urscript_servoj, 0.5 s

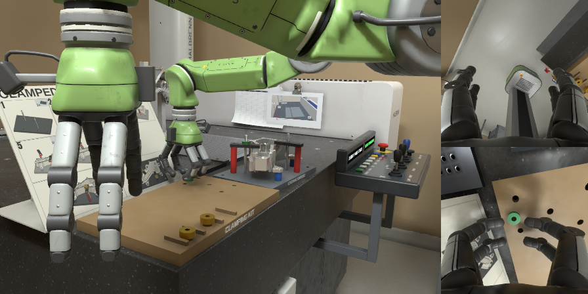R joints -5 41 9 35 148 102 -11, 642 -147 883, 0 0 -100, -96 27 0, 29, tips 18 -22 131, 18 23 131, -18 22 130, -18 -22 130. L joints 31 -26 85 52 123 144 -148, 415 397 1025, 0 0 -100, 49 -87 0, 126, tips 18 74 147, 18 -74 147, -18 -74 147, -18 74 147. Torso joints 823. Base. Camera 174 664 1157, 40 -89 -20, -91 -42 2
servoj([-0.0885, 0.7128, 0.1511, 0.6134, 2.5904, 1.7770, -0.1931]) # right
rq_move(196) # right
set_thumb([0.018, -0.022, 0.131]) # right
set_index([0.018, 0.023, 0.131]) # right
set_middle([-0.018, 0.022, 0.130]) # right
set_ring([-0.018, -0.022, 0.130]) # right
servoj([0.5403, -0.4577, 1.4873, 0.9049, 2.1545, 2.5049, -2.5818]) # left
rq_move(0) # left
set_thumb([0.018, 0.074, 0.147]) # left
set_index([0.018, -0.074, 0.147]) # left
set_middle([-0.018, -0.074, 0.147]) # left
set_ring([-0.018, 0.074, 0.147]) # left
set_torso([0.823])
set_base([0.000, 0.000, 0.0000])

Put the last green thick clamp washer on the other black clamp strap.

servoj([-0.0883, 0.7641, 0.0866, 0.5634, 2.6294, 1.6890, -0.1538]) # right
rq_move(217) # right
set_thumb([0.018, -0.019, 0.131]) # right
set_index([0.018, 0.019, 0.131]) # right
set_middle([-0.018, 0.019, 0.131]) # right
set_ring([-0.018, -0.019, 0.131]) # right
servoj([0.5398, -0.4566, 1.4869, 0.9040, 2.1541, 2.5050, -2.5815]) # left
set_base([0.000, 0.000, 0.0002])
